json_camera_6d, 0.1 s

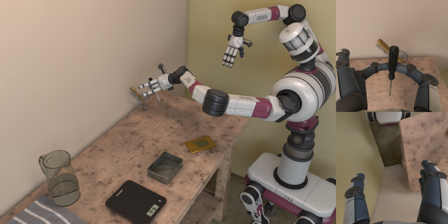R 378 -297 1871, 0 82 58, -67 43 -60, 126, tips 0 -75 145, 23 74 147, 0 74 147, -23 74 147. L -86 -146 1819, -71 16 68, 59 -40 71, 12, tips 0 18 129, 23 -94 136, 0 -13 131, -23 -94 137. Camera 1144, 0 -82 -58
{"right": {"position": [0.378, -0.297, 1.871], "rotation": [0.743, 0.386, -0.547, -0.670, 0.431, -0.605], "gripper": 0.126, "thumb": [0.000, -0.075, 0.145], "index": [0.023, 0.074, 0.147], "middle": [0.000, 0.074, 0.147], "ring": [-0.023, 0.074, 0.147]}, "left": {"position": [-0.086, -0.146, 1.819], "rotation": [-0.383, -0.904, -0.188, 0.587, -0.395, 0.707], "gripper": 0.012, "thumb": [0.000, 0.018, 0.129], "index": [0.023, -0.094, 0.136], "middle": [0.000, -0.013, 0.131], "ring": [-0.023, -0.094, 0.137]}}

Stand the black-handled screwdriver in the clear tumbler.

{"right": {"position": [0.378, -0.297, 1.871], "rotation": [0.743, 0.386, -0.547, -0.670, 0.431, -0.605], "gripper": 0.126, "thumb": [0.000, -0.075, 0.145], "index": [0.023, 0.074, 0.147], "middle": [0.000, 0.074, 0.147], "ring": [-0.023, 0.074, 0.147]}, "left": {"position": [-0.102, -0.154, 1.830], "rotation": [-0.371, -0.863, -0.342, 0.488, -0.495, 0.719], "gripper": 0.000, "thumb": [0.000, 0.014, 0.127], "index": [0.023, -0.094, 0.136], "middle": [0.000, -0.008, 0.129], "ring": [-0.023, -0.098, 0.134]}}
